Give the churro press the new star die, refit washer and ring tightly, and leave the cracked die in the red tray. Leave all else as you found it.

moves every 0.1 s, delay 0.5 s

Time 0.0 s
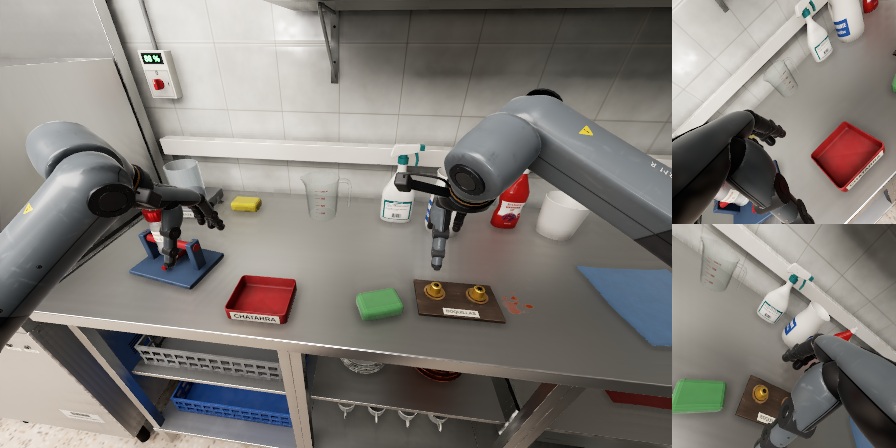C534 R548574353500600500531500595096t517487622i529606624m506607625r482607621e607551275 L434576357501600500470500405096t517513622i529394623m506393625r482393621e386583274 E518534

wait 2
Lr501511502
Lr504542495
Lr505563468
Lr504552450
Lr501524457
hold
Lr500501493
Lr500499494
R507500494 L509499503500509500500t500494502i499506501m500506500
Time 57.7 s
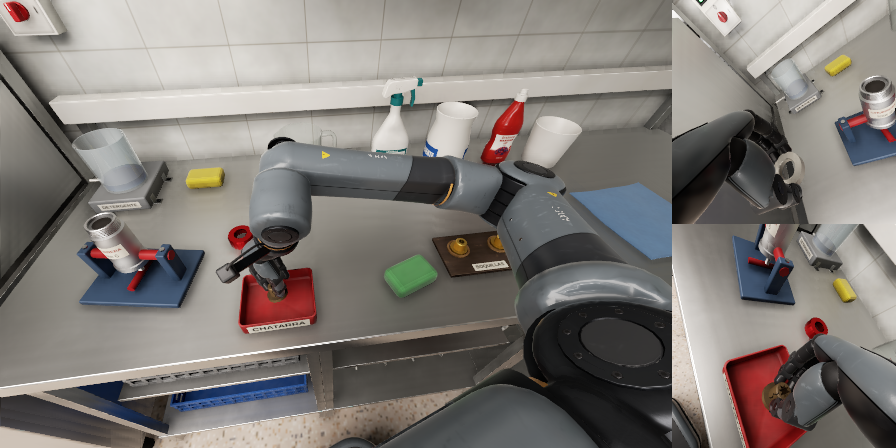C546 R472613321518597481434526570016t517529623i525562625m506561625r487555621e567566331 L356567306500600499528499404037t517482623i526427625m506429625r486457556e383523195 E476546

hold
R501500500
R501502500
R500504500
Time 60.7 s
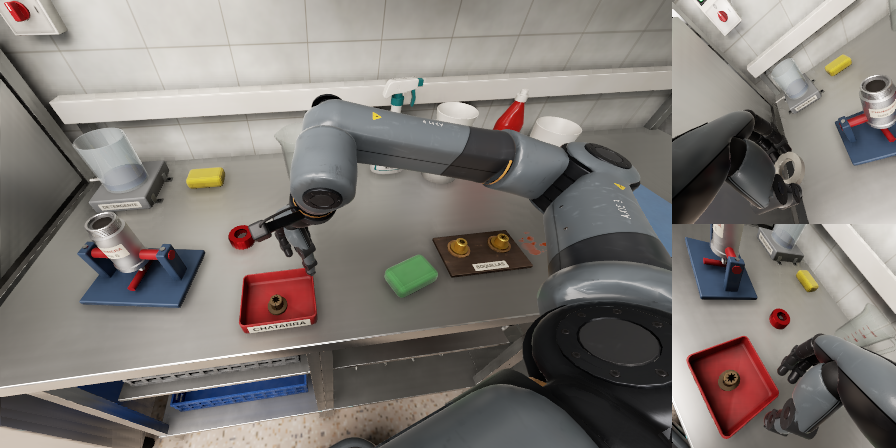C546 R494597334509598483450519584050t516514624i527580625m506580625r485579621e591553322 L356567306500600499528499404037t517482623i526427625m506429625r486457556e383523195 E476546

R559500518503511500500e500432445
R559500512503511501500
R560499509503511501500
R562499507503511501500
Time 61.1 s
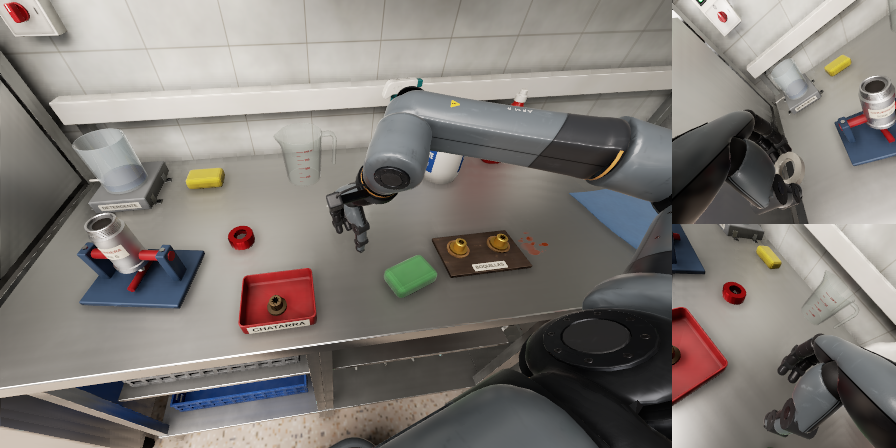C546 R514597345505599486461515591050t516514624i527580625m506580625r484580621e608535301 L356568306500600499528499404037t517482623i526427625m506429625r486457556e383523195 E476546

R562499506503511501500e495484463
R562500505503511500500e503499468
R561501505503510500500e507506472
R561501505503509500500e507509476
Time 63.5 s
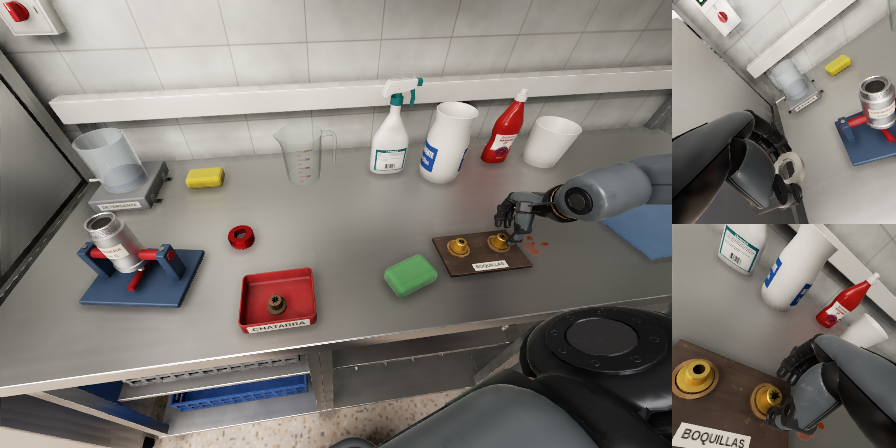C546 R597614359500600500511500599035t516521624i526573625m506573625r485573621e609511268 L356567306500600499528499404037t517482623i526427625m506429624r486457556e383523195 E476546

Rt500498500i500499500m500495500r501494500
Ri500501500m500495500r501494500
Rm500495500r501494499
Rt501502500i500498500m500500499r500497499
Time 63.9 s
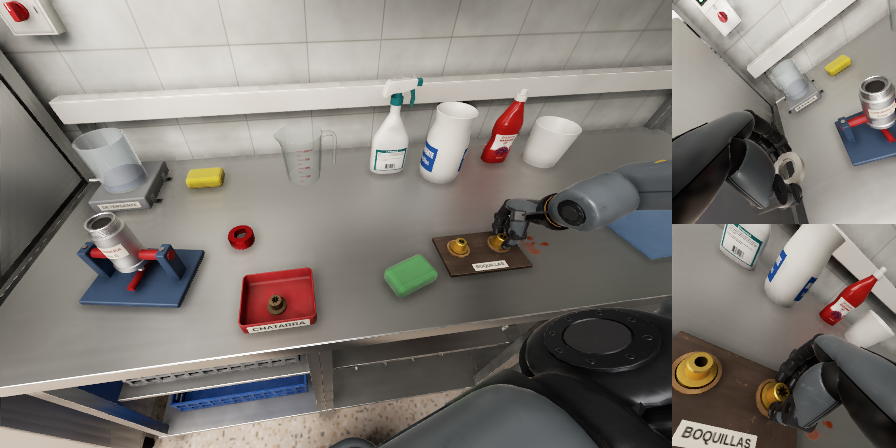C546 R598617359500600500512500599022t516526623i525564624m506565624r486565621e609511271 L356567306500600499528499404037t517482623i526427625m506429624r486457556e383523195 E476546

Rt501507499i500495499m500500499
Rt501509499m500499499
Rt501508498i500495498
R499500499t501509498i500494498m500497499
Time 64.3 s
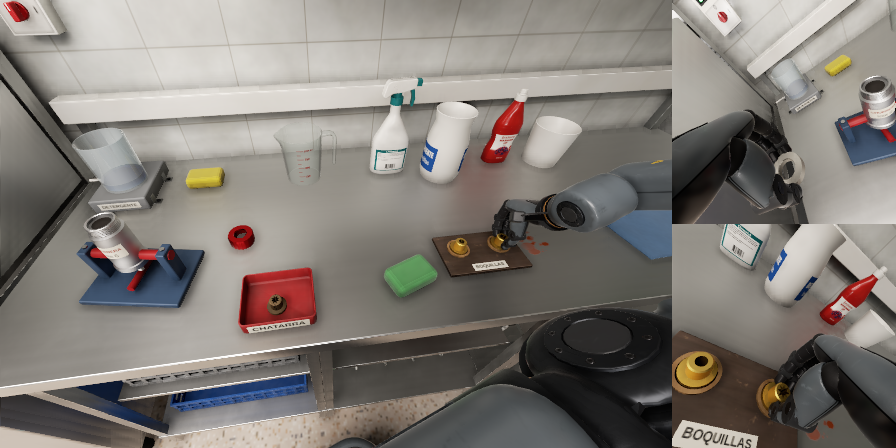C546 R597618359500600500511500599020t516525623i525564625m506559625r486558621e609511271 L356567306500600499528499404037t517482623i526427625m506429624r486457556e383523195 E476546

Rt501510498i499493498
Rt501510498
R500500500t501511498i499491498m500496499r500498500
Rt501511497
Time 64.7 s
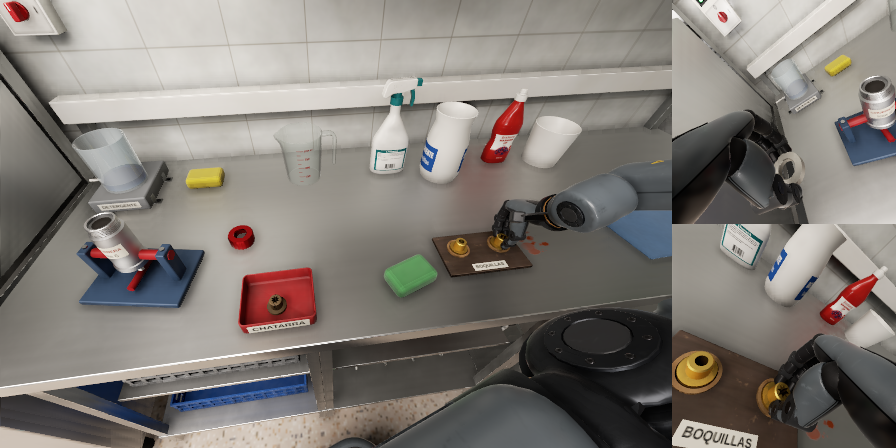C546 R597618359500600500511500599017t517527623i525562625m506559624r487556621e609511271 L356567306500600499528499404037t517482623i526427625m506429624r486457556e383523195 E476546

R500493500t501512497
R500481500i499491497m500496498
R499470500500498500500
R497463500500495500500t502513497
R496460501500493500500t502515496i499490497m500495498e506510470
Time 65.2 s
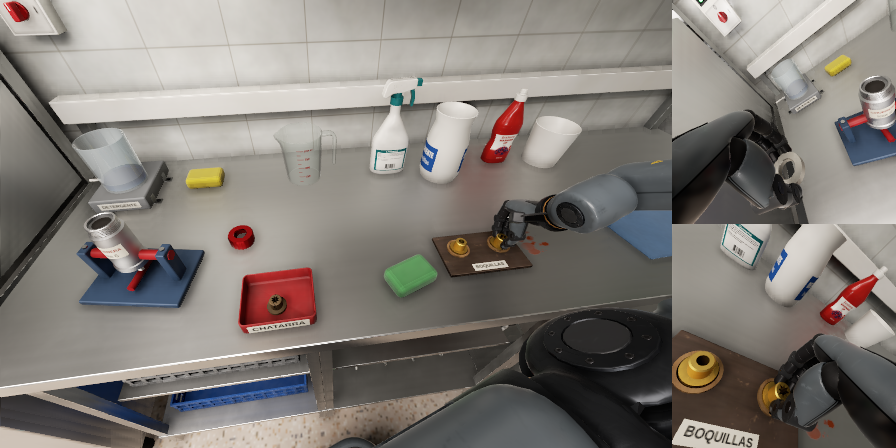C546 R597617359500600500511500599016t516528623i525562625m506559625r487554621e609511271 L356567306500600499528499404037t517482623i526427625m506429624r486457556e383523195 E476546

R483463503500491500500e508515477
R463468506500489501500
R449476508500489500500t503515496
R441484509500490500500
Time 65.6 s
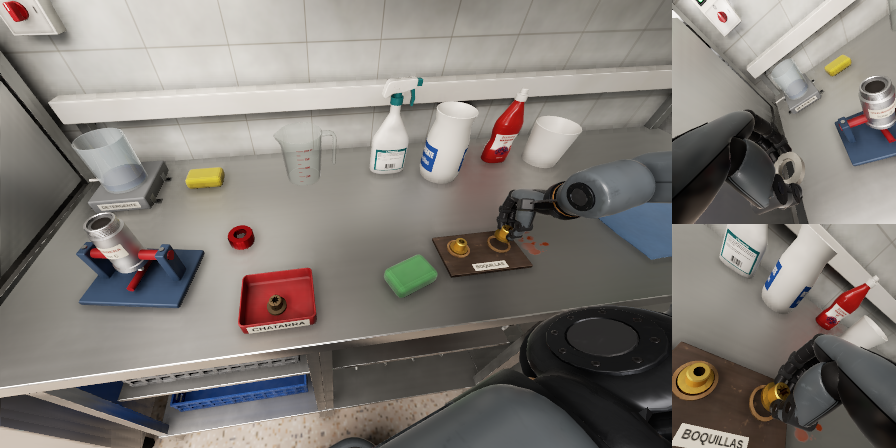C546 R597606359500600500508500600016t516528623i525562625m506558624r487554621e609510262 L356567306500600499528499404037t517482623i526427625m506429624r486457556e383523195 E476546

R438489509500491500500
R438491509500491500500
R439492508500490500500
R439491506500490501500
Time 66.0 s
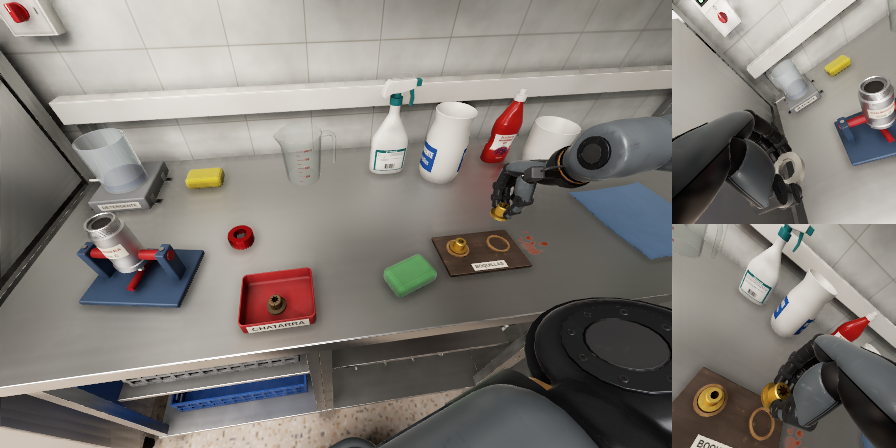C546 R580592361500600500492500600015t516528623i525562625m506558624r487554621e610513259 L356567306500600499528499404037t517482623i526427625m506429624r486457556e383523195 E476546

R439491503500490501500 Lt500488498i500507498
R439490500501490500500
R439490495501490500500
R439490491500490500500
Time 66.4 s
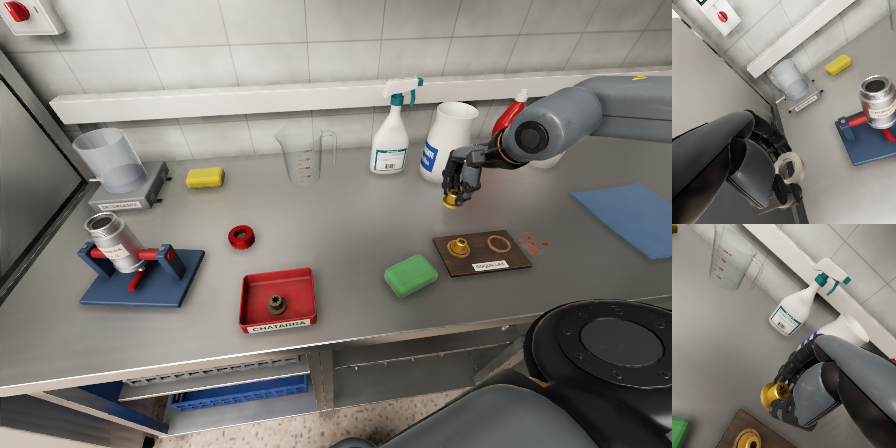C546 R556588365501600500479500598015t516528623i525562625m506558624r487554621e611515273 L356567306500600499528499404037t517482623i526427625m506429624r486457556e383523195 E476546

R440491488500490500500
R440491487500490501500e476519546
R440490487501490501500e471515544
R440490487501489500500e464515544
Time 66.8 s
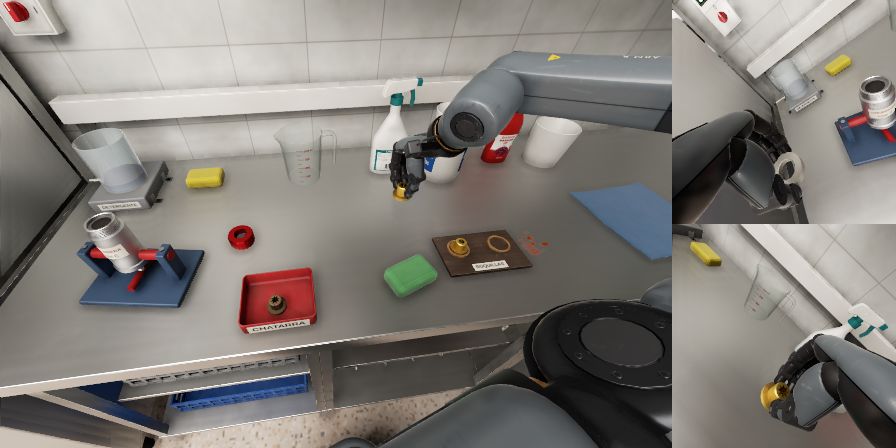C546 R525584364500600500463500593015t516528623i525562625m506558624r487554621e610523291 L356567306500600499528499404037t516482623i526428624m506429624r486457556e383523195 E476546

R440490486500490500500e458514542
R440490486500490500500e455510537
R439491486500490501500
R440491487501490501500
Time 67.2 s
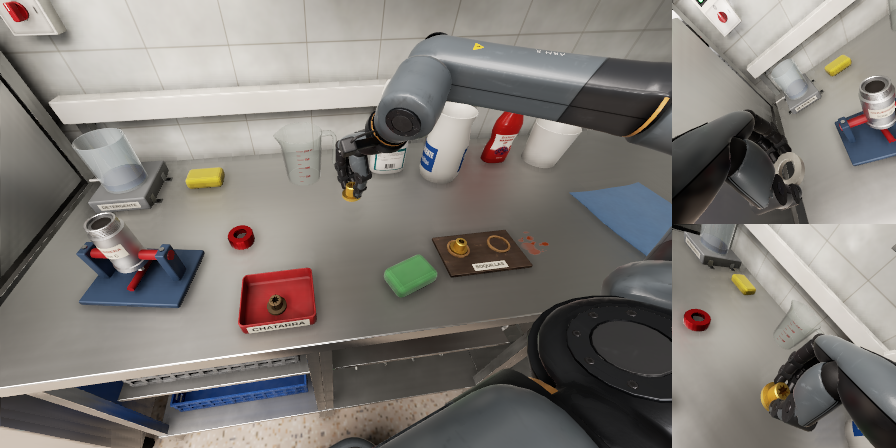C546 R499580359500600500449500586015t516528623i525562625m506558624r487554621e600532311 L356567306500600499528499404037t516482623i526428624m506429624r486457556e383523195 E476546

R440490487501490501500
R440490486500490500500 Lt502487498
R440491486500490500500
R440490487501490501500
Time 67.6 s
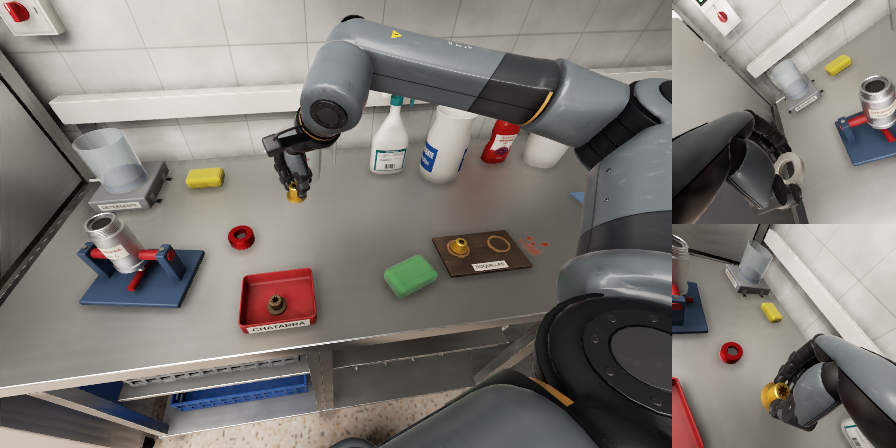C546 R475577353500600499438501579015t517528623i525562625m506558624r487554621e580537328 L356567306500600499528499404037t516482623i526428624m506429624r486457556e383523195 E476546

R440490487501490501500
R440491487500490501500
R440491487500491502500
R440490488501492502500
